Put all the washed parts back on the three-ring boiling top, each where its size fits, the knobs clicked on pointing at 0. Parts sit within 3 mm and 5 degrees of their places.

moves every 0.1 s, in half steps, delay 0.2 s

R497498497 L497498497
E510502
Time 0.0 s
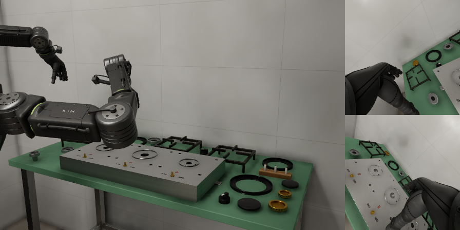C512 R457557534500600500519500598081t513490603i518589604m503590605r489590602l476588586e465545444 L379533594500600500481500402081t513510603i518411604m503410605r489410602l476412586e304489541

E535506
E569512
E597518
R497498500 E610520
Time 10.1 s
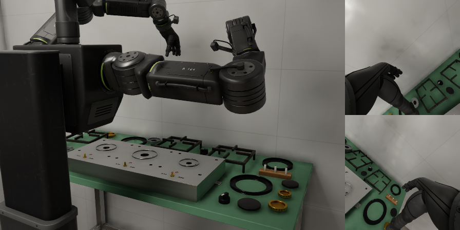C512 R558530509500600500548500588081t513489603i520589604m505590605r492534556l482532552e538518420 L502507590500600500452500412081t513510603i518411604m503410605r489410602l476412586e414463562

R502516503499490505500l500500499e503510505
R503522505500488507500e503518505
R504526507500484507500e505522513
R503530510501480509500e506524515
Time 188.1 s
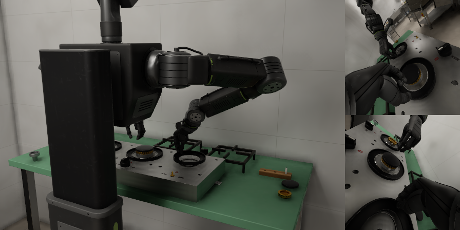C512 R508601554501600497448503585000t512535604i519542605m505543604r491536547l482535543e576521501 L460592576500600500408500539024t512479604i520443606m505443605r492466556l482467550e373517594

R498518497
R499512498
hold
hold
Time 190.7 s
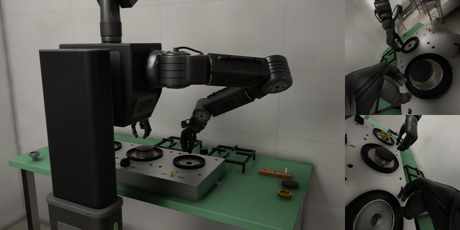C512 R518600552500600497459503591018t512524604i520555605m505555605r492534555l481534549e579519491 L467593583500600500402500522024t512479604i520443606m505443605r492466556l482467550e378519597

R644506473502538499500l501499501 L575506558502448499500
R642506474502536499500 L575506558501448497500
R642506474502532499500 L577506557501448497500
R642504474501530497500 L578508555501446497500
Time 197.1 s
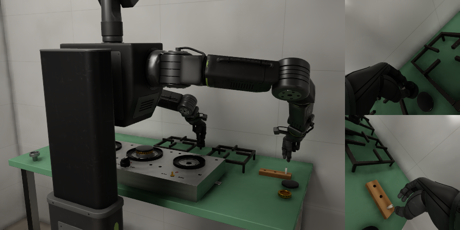C512 R610604538500600500515500599018t512524604i520555605m505555605r492534556l482533550e578519460 L531601590500600501445501417007t512472604i520453606m505452605r492465548l482466543e446541591

L455482394498554501500e477490516
L455480394498554501500e482488513
L455480394498554501500e487488510
L455482394498554501500e492490507
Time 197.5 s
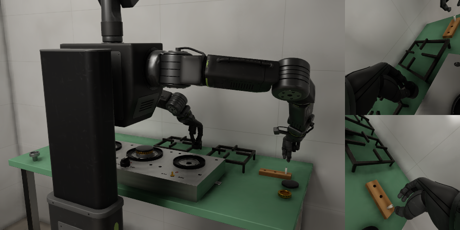C512 R610604538500600500515500599018t512524604i520555605m505555605r492534556l482533550e578520460 L525598574500600501423501436007t512472604i520453606m505452605r492464547l482465542e440539594

L455482394498552501500e497488506
L454482395498552501500e502490503
L454482395498554501500e507490500
L454482395500554500500e512490497
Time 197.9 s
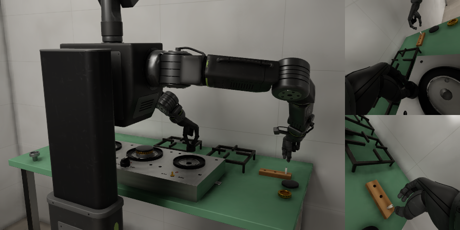C512 R610604538500600500515500599018t512524604i520555605m505555605r492534556l482533550e578519460 L518595557500600501408500460007t512472604i520453606m505452605r492464547l482465542e438538595

L455482394500554500500e519488496
L455482394498554501500e526488492
L455482394498554501500e531488489
L455486394498552501500e535494485
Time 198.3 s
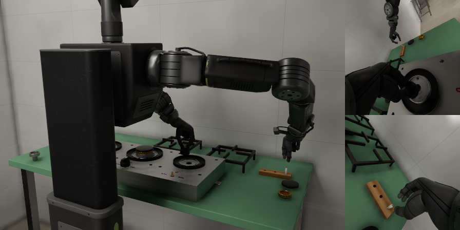C512 R610603538500600500515500599018t512524604i520555605m505555605r492534556l482533550e578519460 L512592541500600501401500488007t512472604i520453606m505452605r492464547l482465542e440536595

L461490412500544500500e531494487
L474496443
L486496471
L494498490498506501500
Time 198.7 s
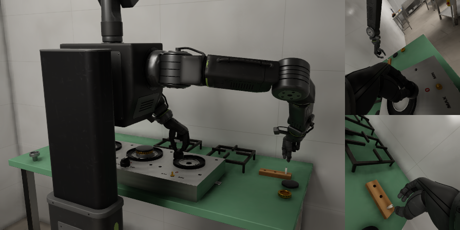C512 R610604538500600500515500599018t512524604i520555605m505555605r492534556l482533550e578519460 L506590524500600500401500517007t512472604i520453606m505452605r492464547l482465542e445535593

hold
hold
hold
L491506489499506498500
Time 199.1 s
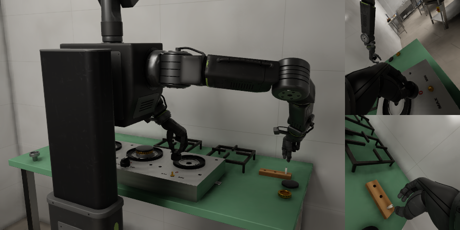C512 R610604538500600500515500599018t512524604i520555605m505555605r492534556l482533550e578519460 L504590521500600500403500523007t512472604i520453606m505452605r492464547l482465542e447534593

L487512477499514498500
L482520464499522498500
L480524456500528500500
L482524460502526499500
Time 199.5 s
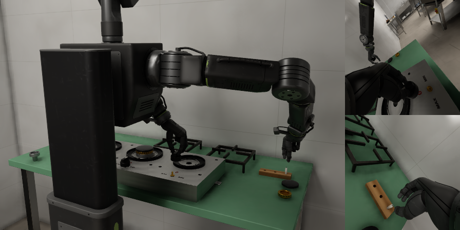C512 R610604538500600500515500599018t512524604i520555605m505555605r492534556l482533550e578519460 L504590520500600500403500526007t512472604i520453606m505452605r492464547l482465542e447535593

L484520468502520499500
L488512479500512500500
hold
hold
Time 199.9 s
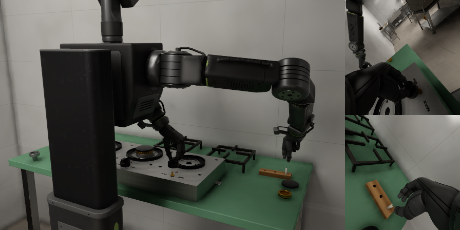C512 R610604538500600500515500599018t512524604i520555605m505555605r492534556l482533550e578519460 L501594514500600500408500539007t512472604i520453606m505452605r492464547l482465542e449537590

hold
hold
L497506499500504500500
L499512498500506500500
L499520498
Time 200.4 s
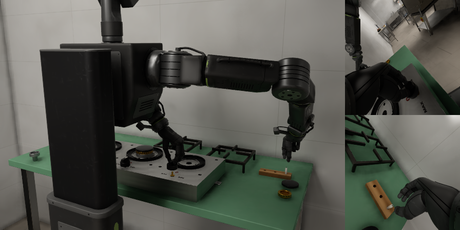C512 R610604538500600500515500599018t512524604i520555605m505555605r492534556l482533550e578519460 L501595512500600500409500541007t512472604i520453606m505452605r492464547l482465542e449538590

L497524499
L497528499e498512497
L497528499e498512497
L497520499
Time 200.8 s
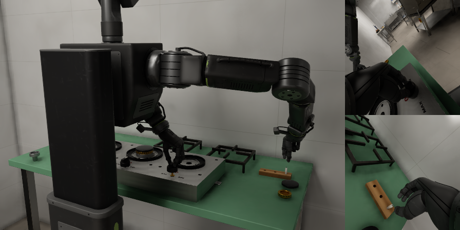C512 R610604538500600500515500599018t512524604i520555605m505555605r492534556l482533550e578519460 L501598512500600500410500543007t512472604i520453606m505452605r492464547l482465542e449539590

hold
L497504499
hold
hold
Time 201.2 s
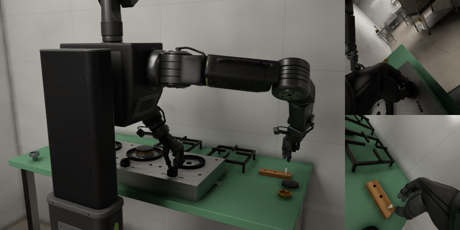C512 R610604538500600500515500599018t512524604i520555605m505555605r492534556l482533550e578519460 L501601512500600500410500543007t512472604i520453606m505452605r492464547l482465542e449540589

L497508499
L497514499
L497520499
L497524499502500499500e488528495
L497526499
hold
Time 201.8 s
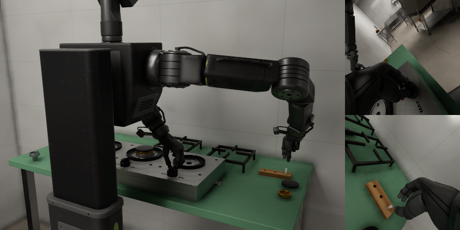C512 R610603538500600500515500599018t512524604i520555605m505555605r492534556l482533550e578519460 L501601512500600500410500543007t512472604i520453606m505452605r492464547l482465542e449541589

hold
L497524499500500500500
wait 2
L498516501
L497508499
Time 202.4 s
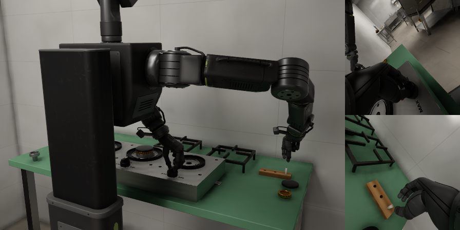C512 R610603538500600500515500599018t512524604i520555605m505555605r492534556l482533550e578519460 L501602512500600500410500544007t512472604i520453605m505452605r492464547l482465542e448542589

L497500499
L497494499
L497492499
hold
hold
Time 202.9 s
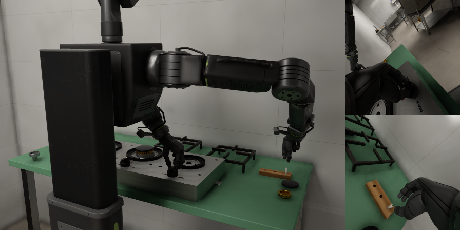C512 R610604538500600500515500599018t512524604i520555605m505555605r492534556l482533550e578520460 L501602512500600500410500544007t512472604i520453605m505452605r492464547l482465542e448542589

hold
L497496499t502484495i498508497m500507497
Lt500495499i499503499m500502499
L497498499t500501500i500499500m500499500
Lt500501500i500499500
Lt500502500i500498500m500498500
Li500498500m500498500
Lt500505500i500493500m500494500r500501501l500501501
Lt501505500i500492500m500493500r500502503l501502502
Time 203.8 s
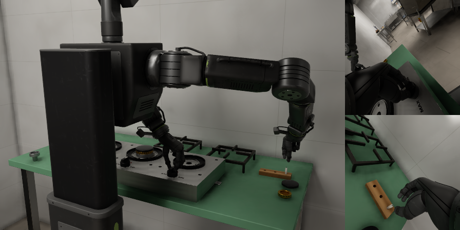C512 R610603538500600500515500599018t512524604i520555605m505555605r492534556l482533550e578519460 L501601512501600500410500544011t512474605i520451606m505450606r492464547l482465542e447542589

Lr500501505l500501503
Lr500501504l501502504
Lt500500499l500501505
Lr500500502l500501503
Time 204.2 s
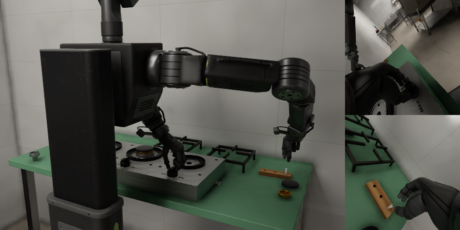C512 R610604538500600500515500599018t512524604i520555605m505555605r492534556l482533550e578519460 L501601512500600500410500544024t513479605i520443606m505443606r492466551l482466545e447542589

L497496499r500500502l500500502
R497498499499494498500 L497484499l500500502
R497498499499484498500 L497468499r500500502
R497498499500474500500 L497452499
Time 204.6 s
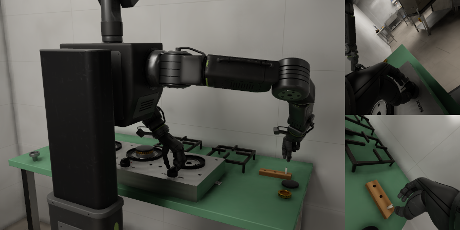C512 R610603538500600500515500599018t512524604i520555605m505555605r492534556l482533550e578519460 L501601512500600500410500544024t513479604i520443606m505442606r492466553l482467549e447542589

R497498499500464500500 L497444499
R498496501500460500500 L497450499e513462506
R497496502502460499500 L496462498
R497496502502472499500
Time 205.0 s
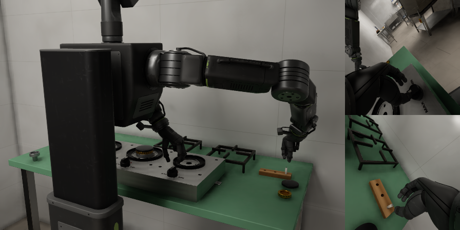C512 R611604538500600500501500600018t512524604i520555605m505555605r492534556l482533550e579521461 L501594512501600500410500544024t513479604i520443606m505442606r492466555l482467550e448539590

L497490499
hold
R497498499500498500500
hold
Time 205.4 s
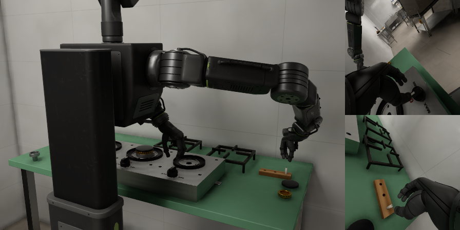C512 R611603538500600500486500599018t512524604i520555605m505555605r492534556l482533550e579522463 L501590512500600500410500544024t513479604i520443606m505442606r492466555l482467550e449535591

hold
R497498499500494500500
R497496499500486500500
R497496499500478500500
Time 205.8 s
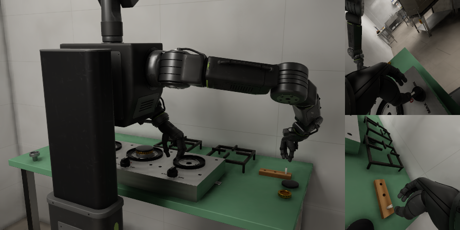C512 R611603538500600500485500599018t512524604i520555605m505555605r492534556l482533550e579522464 L501590512500600500410500544024t513479604i520443606m505442606r492466555l482467550e449535591

R496496500500470500500
R497498499500464500500
R496498500500460500500
R496498500500462500500
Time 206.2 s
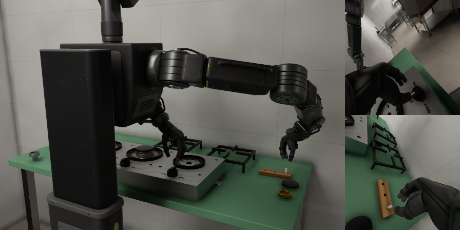C512 R610603538500600500473500596018t512524604i520555605m505555605r492534556l482533550e579523465 L501590512500600500410500544024t513479604i520443606m505442606r492466555l482467550e449535591

R496498500498466501500
R497498499500474500500
R497496499500480500500
hold
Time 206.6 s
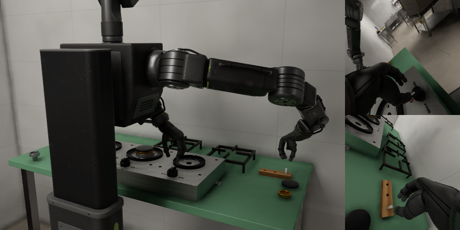C512 R610603538500600500456500590018t512524604i520555605m505555605r492534556l482533550e579525470 L501590512500600500410500544024t513479604i520443606m505442606r492466555l482467550e449535591

hold
hold
hold
R497514499
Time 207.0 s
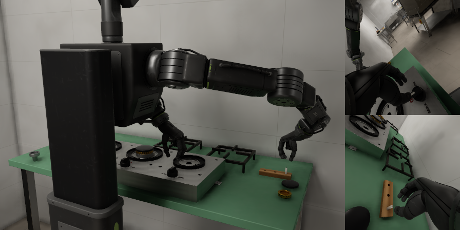C512 R610603538500600500448500585018t512524604i520555605m505555605r492534556l482533550e579526472 L501590512500600500410500544024t513479604i520443606m505442606r492466555l482467550e450535591

R497528499499500498500e500512521
R497542499
R497546499t500502500i500498500m500497500
R497546499t500505500i500496500m500495500
R497540499m500495500e493536520
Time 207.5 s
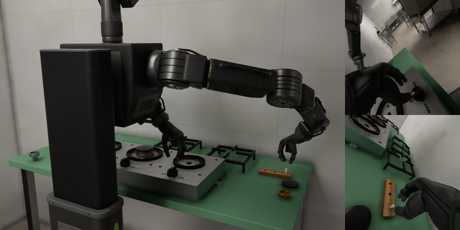C512 R610607539500600500448500585018t512524604i520555605m505555605r492534556l482533550e579528474 L501590512500600500410500544024t513479604i520443606m505442606r492466555l482467550e450535591

R497528499t500504500i500496500m500495500e492528514
Rt500504500i500496500m500495500e495520507
Rt500504500i500496500m500495500
Rt500504500i500495500m500495500
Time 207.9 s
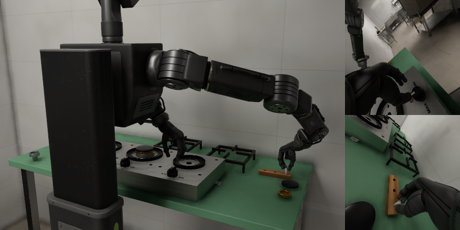C512 R610614539500600500448500585009t512529604i520551605m505550605r492534556l482533550e578532477 L501590512500600500410500544024t513479604i520443606m505442606r492466555l482467550e450535591

Rt500504500i500495500m500495500
Rt500501500i500498500m500499500
Rt501505498i499499499m500499498r500500499l500500499
Rr500500497l500500498
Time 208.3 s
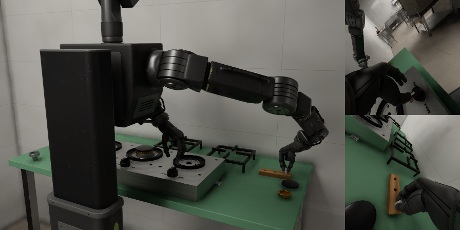C512 R611615539500600500448500585002t512531605i520546606m505544606r492534556l482533550e578533477 L501590512500600500410500544024t513479604i520443606m505442606r492466555l482467550e450535591

Rt501507498i499497499m500496499
Ri499495499l500500498
hold
Rr500501498l500501498
